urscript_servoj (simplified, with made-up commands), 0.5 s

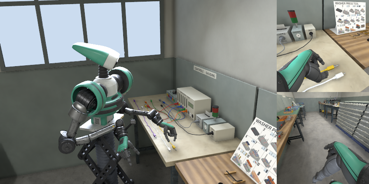R joints -29 18 -36 140 -56 -100 129, 277 -196 91, 60 0 -80, -1 -100 -1, 72, tips 15 -12 123, 15 106 124, 6 43 74, -10 40 66, -22 39 60. L joints -19 22 -13 125 0 -52 70, 410 151 46, 30 -50 -81, -86 -51 0, 14, tips 15 -26 125, 15 -67 125, 6 -44 75, -10 -40 66, -21 -39 60. Torso joints 362. Base. Camera 753 -1244 850, -36 88 -30, 93 37 -5
right: servoj([-0.5011, 0.3056, -0.6267, 2.4449, -0.9736, -1.7434, 2.2516])
right: rq_move(64)
right: set_thumb([0.015, -0.012, 0.123])
right: set_index([0.015, 0.106, 0.124])
right: set_middle([0.006, 0.043, 0.074])
right: set_ring([-0.010, 0.040, 0.066])
right: set_little([-0.022, 0.039, 0.060])
left: servoj([-0.3262, 0.3857, -0.2220, 2.1891, 0.0015, -0.9121, 1.2256])
left: rq_move(217)
left: set_thumb([0.015, -0.026, 0.125])
left: set_index([0.015, -0.067, 0.125])
left: set_middle([0.006, -0.044, 0.075])
left: set_ring([-0.010, -0.040, 0.066])
left: set_little([-0.021, -0.039, 0.060])
set_torso([0.362])
set_base([0.000, 0.000, 0.0000])

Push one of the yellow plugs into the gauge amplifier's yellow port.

right: servoj([-0.5011, 0.3059, -0.6253, 2.4448, -0.9719, -1.7427, 2.2515])
right: rq_move(65)
right: set_index([0.016, 0.106, 0.124])
right: set_little([-0.021, 0.039, 0.060])
left: servoj([-0.2992, 0.3318, -0.2479, 2.1406, -0.0609, -0.9069, 1.2437])
left: set_index([0.015, -0.066, 0.126])
left: set_ring([-0.010, -0.040, 0.067])
set_base([0.000, 0.000, -0.0001])
